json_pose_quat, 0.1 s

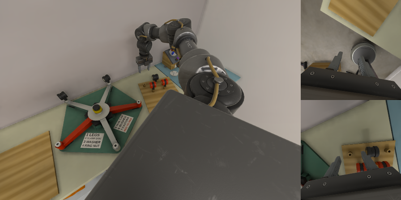R 528 -652 154, 11 -6 -99, -52 -86 0, 62. L 399 310 204, 0 0 -100, -12 -99 0, 51. Base. Head -57 52. Camera 91 -63 713, 33 -52 -79, -84 -54 0
{"right": {"position": [0.528, -0.652, 0.154], "rotation": [0.016, 0.961, -0.268, 0.062], "gripper": 0.062}, "left": {"position": [0.399, 0.310, 0.204], "rotation": [0.002, -0.998, 0.058, 0.000], "gripper": 0.051}, "base": [0.000, 0.000, 0.000], "head": [-0.998, 0.906]}

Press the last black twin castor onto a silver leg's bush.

{"right": {"position": [0.474, -0.697, 0.141], "rotation": [0.003, 0.948, -0.316, 0.014]}, "left": {"position": [0.399, 0.310, 0.203]}}
